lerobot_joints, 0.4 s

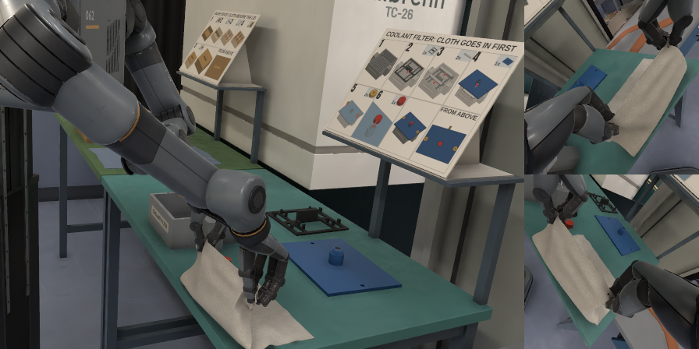R joints 55 72 -93 114 62 -25 7, 485 -183 895, -6 -9 -99, 53 84 -11, 0, tips 14 43 123, 24 50 125, 6 53 126, -13 47 121. L joints 23 26 -79 116 -4 -99 100, 362 -14 896, -10 -3 -99, -96 -27 11, 0, tips 16 -41 123, 24 -50 125, 6 -47 124, -13 -47 121. Torso joints 785. Base. Camera 558 -1060 1366, -9 96 -28, 99 12 10
{"right_j1.pos": 55.4, "right_j2.pos": 72.3, "right_j3.pos": -92.6, "right_j4.pos": 114.2, "right_j5.pos": 62.1, "right_j6.pos": -24.9, "right_j7.pos": 7.1, "right_grip.pos": 0, "right_thumb_x.pos": 14.2, "right_thumb_y.pos": 43.1, "right_thumb_z.pos": 122.9, "right_index_x.pos": 23.7, "right_index_y.pos": 50.1, "right_index_z.pos": 124.8, "right_middle_x.pos": 5.6, "right_middle_y.pos": 52.8, "right_middle_z.pos": 125.6, "right_ring_x.pos": -12.6, "right_ring_y.pos": 47.2, "right_ring_z.pos": 121.1, "left_j1.pos": 23.0, "left_j2.pos": 26.2, "left_j3.pos": -79.1, "left_j4.pos": 116.0, "left_j5.pos": -3.9, "left_j6.pos": -98.9, "left_j7.pos": 100.3, "left_grip.pos": 0, "left_thumb_x.pos": 16.1, "left_thumb_y.pos": -41.0, "left_thumb_z.pos": 123.4, "left_index_x.pos": 23.7, "left_index_y.pos": -50.1, "left_index_z.pos": 124.8, "left_middle_x.pos": 5.6, "left_middle_y.pos": -47.0, "left_middle_z.pos": 124.1, "left_ring_x.pos": -12.6, "left_ring_y.pos": -47.5, "left_ring_z.pos": 121.2, "t1.pos": 784.7, "forward.pos": 0.0, "left.pos": 0.0, "turn_left.pos": 0.0}

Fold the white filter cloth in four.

{"right_j1.pos": 58.7, "right_j2.pos": 58.8, "right_j3.pos": -92.7, "right_j4.pos": 101.0, "right_j5.pos": 65.3, "right_j6.pos": -31.4, "right_j7.pos": 8.7, "right_grip.pos": 1, "right_thumb_x.pos": 22.1, "right_thumb_y.pos": 76.1, "right_thumb_z.pos": 104.9, "right_index_x.pos": 21.9, "right_index_y.pos": 28.4, "right_index_z.pos": 113.9, "right_middle_x.pos": 5.6, "right_middle_y.pos": 39.2, "right_middle_z.pos": 118.4, "right_ring_x.pos": -12.1, "right_ring_y.pos": 47.2, "right_ring_z.pos": 121.1, "left_j1.pos": 25.0, "left_j2.pos": 31.4, "left_j3.pos": -72.7, "left_j4.pos": 111.3, "left_j5.pos": 6.3, "left_j6.pos": -88.5, "left_j7.pos": 94.5, "left_grip.pos": 0, "left_thumb_x.pos": 21.5, "left_thumb_y.pos": -74.4, "left_thumb_z.pos": 105.6, "left_index_x.pos": 21.7, "left_index_y.pos": -28.3, "left_index_z.pos": 113.9, "left_middle_x.pos": 5.6, "left_middle_y.pos": -37.0, "left_middle_z.pos": 118.4, "left_ring_x.pos": -13.1, "left_ring_y.pos": -47.4, "left_ring_z.pos": 121.2, "t1.pos": 785.3, "forward.pos": 0.2, "left.pos": 0.0, "turn_left.pos": 0.0}
